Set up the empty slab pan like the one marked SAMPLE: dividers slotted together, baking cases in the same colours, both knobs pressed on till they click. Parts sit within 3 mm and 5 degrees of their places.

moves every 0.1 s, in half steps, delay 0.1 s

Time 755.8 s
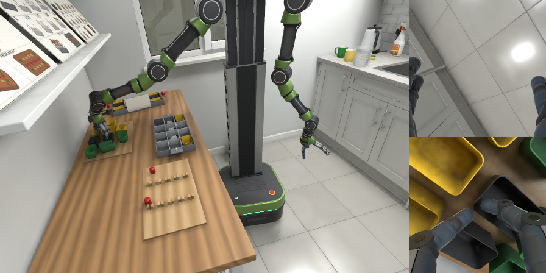C533 R338660528500600500586500448019t500487646i512511646m488537647e433579539 L657740543544586475425550543126t500575645i512426647m488426647e603613574

Rt500504499i500496498
Rt500504499i500496499
Rt500503499i500496498
Ri500496498
Rt500502499i500496498
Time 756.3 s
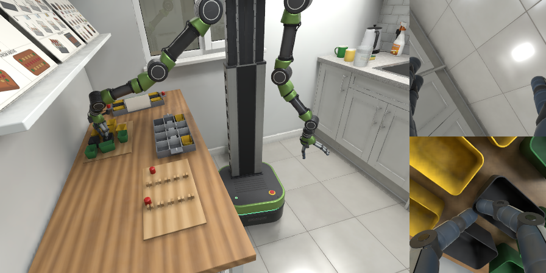C533 R338660528500600500586500448013t500491645i512507645m488537647e433579539 L657740543544586475425550543126t500575645i512426647m488426647e603613574

Rt500503499i500496498
Rt500504499
hold
hold
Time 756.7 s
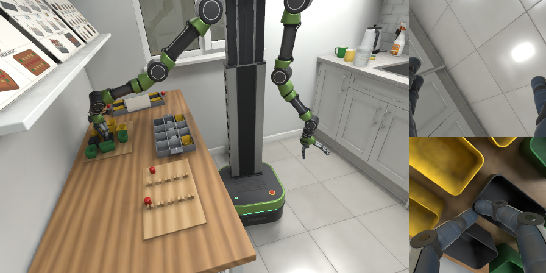C533 R338661528500600500586500448012t500492645i512505644m488537647e433579539 L657740543544586475425550543126t500575645i512426647m488426647e603613574

R504480501
R504458501t500502499
R504430501
R508410500
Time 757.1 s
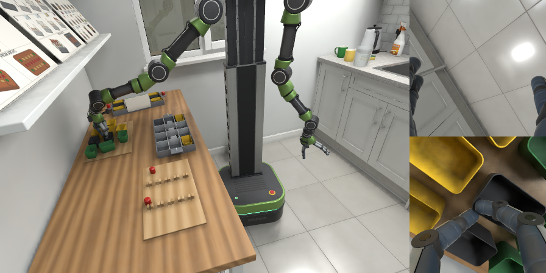C533 R338658527500600500586500448011t500493645i512506644m488537647e434581539 L657740543544586475425550543126t500575645i512426647m488426647e603613574

R542408490
R583418479
R625444467502498499500
R648462460
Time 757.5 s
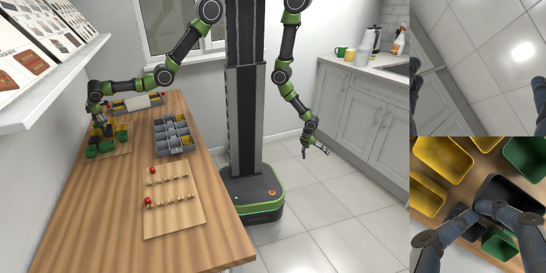C533 R343644526499600500586501448011t500493645i512506644m488537647e442589540 L657740543544586475425550543126t500575645i512426647m488426647e603613574

R659478456504498499500
R661488455
R661494457504500499500
R661496457
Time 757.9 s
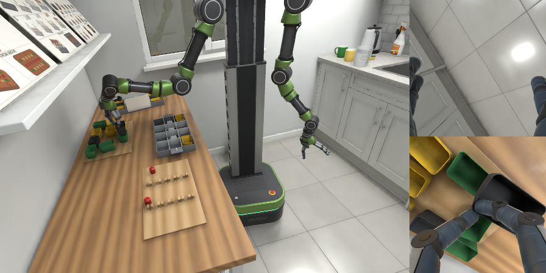C533 R367639519499600502586502449011t500493645i512506644m488537647e461602540 L657740543544587476425550543126t500575645i512426647m488426647e603613574

R661496457
R663496455502500499500
R663496457
R661498457504500499500
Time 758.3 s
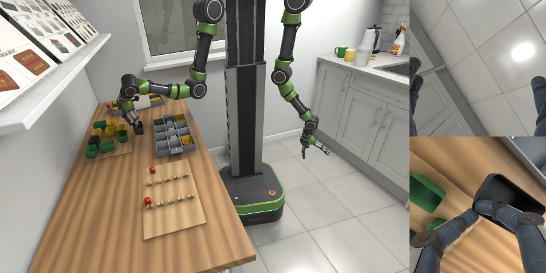C533 R393638511498600503586503449011t500493645i512506644m488537647e480610543 L657740543544586476425550543126t500575645i512426647m488426647e603613574

R656500458
R652506459
R641516460502500499500
R628524465
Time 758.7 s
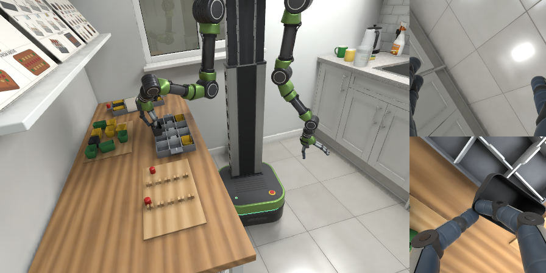C533 R419638504498600505586505450011t500493645i512506644m488537647e494613548 L657740543544587476425550543126t500575645i512426647m488426647e603613574

R594532476502500499500
R563536485
R531530493
hold
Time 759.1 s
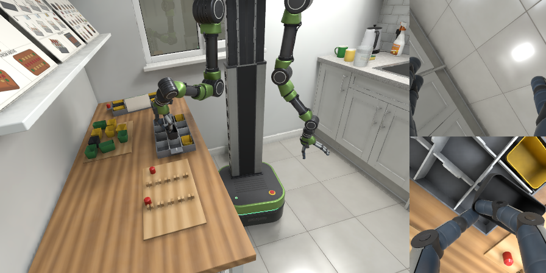C533 R437643499498600506586505450011t500493645i512506644m488537647e501614553 L657740543544587475425550543126t500575645i512426647m488426647e603613574

hold
hold
hold
hold
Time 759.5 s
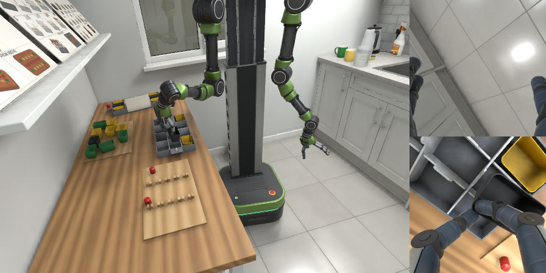C533 R438645499498600506586505450011t500493645i512506644m488537647e502614554 L657740543544587475425550543126t500575645i512426647m488426647e603613574

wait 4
R498508500502508500500
R498518500504514501500
R498538500504514499500
R498552500
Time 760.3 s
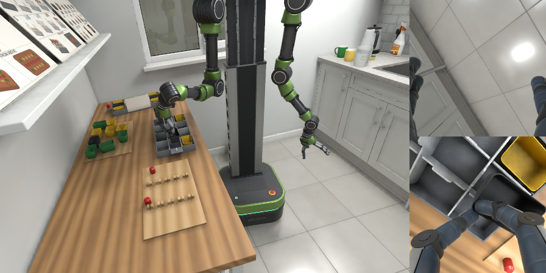C533 R438647498498600508584505446011t500493645i512506644m488537647e501614553 L657740543544587475425550543126t500575645i512426647m488426647e603613574

R500560500500504500500
R500558502
R501546502
R501534502
